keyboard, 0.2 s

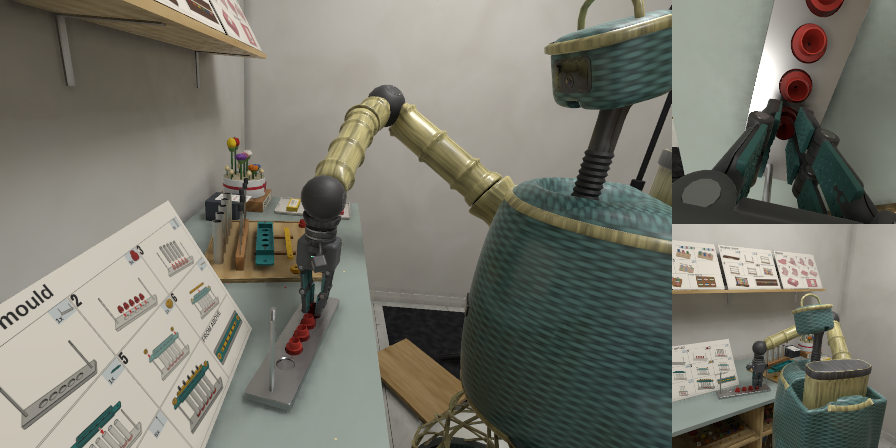R -11 427 665, -1 100 -1, -97 -1 25, 17. Base. Camera 474, 3 35 94, 100 -8 0

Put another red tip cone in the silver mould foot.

> f3 x6
